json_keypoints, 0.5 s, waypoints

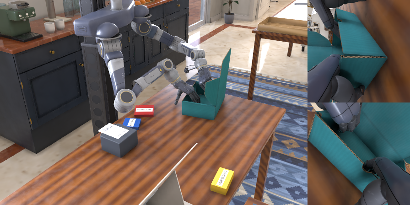R 453 -107 775, 3 -7 -100, 99 12 2, 96, tips 15 -12 123, 21 106 124, 4 107 125, -12 107 122, -28 104 102. L 555 40 783, 62 -4 -79, 2 100 -3, 4, tips 14 -38 122, 19 -56 125, 3 -57 125, -12 -60 120, -28 -58 109. Base. Camera 820 -1569 1596, -31 82 -48, 94 34 -3
{"right": {"points": [449.4, -99.2, 894.7, 395.4, -114.1, 773.8, 510.5, -100.3, 776.2], "thumb": [15.1, -12.3, 123.0], "index": [21.0, 105.9, 124.1], "middle": [4.1, 107.2, 125.2], "ring": [-12.3, 106.6, 121.9], "little": [-28.3, 104.0, 102.4]}, "left": {"points": [481.3, 44.7, 877.8, 555.6, 51.8, 783.0, 555.1, 28.2, 783.8], "thumb": [14.3, -37.7, 121.8], "index": [18.9, -55.8, 124.6], "middle": [3.3, -56.9, 124.9], "ring": [-12.5, -59.6, 119.9], "little": [-28.3, -58.4, 109.4]}, "base": [0.0, 0.0, 0.000]}

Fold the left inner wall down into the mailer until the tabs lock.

{"right": {"points": [454.1, -99.6, 877.2, 393.0, -114.6, 761.4, 500.9, -101.1, 754.0], "thumb": [14.8, -12.6, 122.9], "index": [21.0, 106.9, 124.1], "middle": [5.0, 90.1, 129.1], "ring": [-12.3, 106.0, 122.3], "little": [-28.0, 103.9, 102.4]}, "left": {"points": [484.0, 45.4, 855.9, 556.5, 51.6, 759.9, 556.3, 31.6, 760.5], "thumb": [16.5, -49.4, 118.1], "index": [20.5, -45.5, 121.1], "middle": [4.2, -50.2, 123.1], "ring": [-12.5, -59.6, 120.9], "little": [-27.6, -56.6, 109.4]}, "base": [-0.1, 0.0, 0.000]}
